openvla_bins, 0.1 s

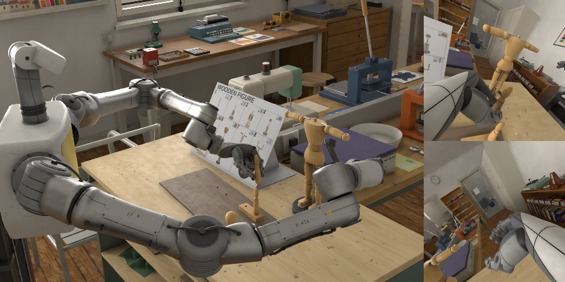R 383 65 1437, 2 -1 100, 100 -5 -2, 39, tips 14 23 134, 26 78 136, 7 78 135, -11 43 71. L 141 103 1708, 46 79 -41, -85 24 -47, 6, tips 16 -34 134, 17 -64 135, 7 -49 68, -11 -45 61. Base. Camera 939, -5 -91 -40

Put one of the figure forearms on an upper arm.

128 128 128 128 128 128 95 128 128 128 128 128 128 128 128 128 128 128 128 136 116 117 128 128 128 0 128 128 128 128 128 128 128 128 128 128 128 128 128 128 128
